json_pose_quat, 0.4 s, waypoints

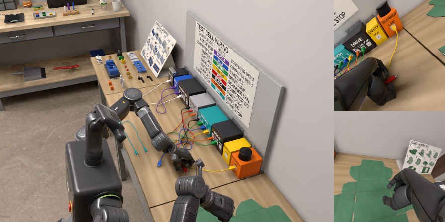R 420 -321 241, 13 22 -97, 86 -51 0, 11, tips 15 28 124, 15 66 126, 7 43 74, -10 40 66, -21 40 59. L 470 100 18, 0 -10 -100, -100 -6 0, 10, tips 17 -29 107, 18 -65 108, 6 -44 74, -10 -40 66, -21 -39 60. Base. Camera 6 -899 1183, 28 75 -59, 94 -35 0
{"right": {"position": [0.420, -0.321, 0.241], "rotation": [0.064, -0.861, -0.491, -0.114], "gripper": 0.011, "thumb": [0.015, 0.028, 0.124], "index": [0.015, 0.066, 0.126], "middle": [0.007, 0.043, 0.074], "ring": [-0.010, 0.040, 0.066], "little": [-0.021, 0.040, 0.059]}, "left": {"position": [0.470, 0.100, 0.018], "rotation": [0.034, 0.728, -0.683, 0.035], "gripper": 0.010, "thumb": [0.017, -0.029, 0.107], "index": [0.018, -0.065, 0.108], "middle": [0.006, -0.044, 0.074], "ring": [-0.010, -0.040, 0.066], "little": [-0.021, -0.039, 0.060]}, "base": [0.000, 0.000, 0.000]}

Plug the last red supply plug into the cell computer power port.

{"right": {"position": [0.419, -0.321, 0.241], "gripper": 0.012, "thumb": [0.014, 0.028, 0.124], "middle": [0.006, 0.043, 0.074], "little": [-0.022, 0.040, 0.059]}, "left": {"position": [0.476, 0.104, -0.002], "rotation": [0.034, 0.728, -0.684, 0.036], "gripper": 0.011, "thumb": [0.017, -0.029, 0.106]}, "base": [0.000, 0.000, -0.001]}
